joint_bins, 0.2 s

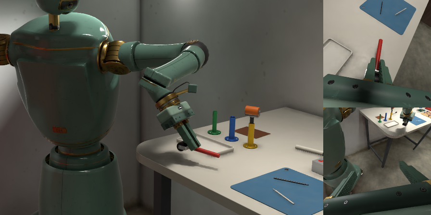R joints 92 29 -39 97 -101 114 -92, 509 -55 203, -28 76 -58, 84 49 23, 110. L joints -30 104 44 95 -153 100 66, 556 624 56, 19 61 -77, 97 -24 5, 11. Torso joints 127. Camera 1919 952 561, -92 -29 -27, -30 95 1

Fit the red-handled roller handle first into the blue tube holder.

128 128 128 127 128 128 128 255 134 126 129 128 128 133 129 0 128
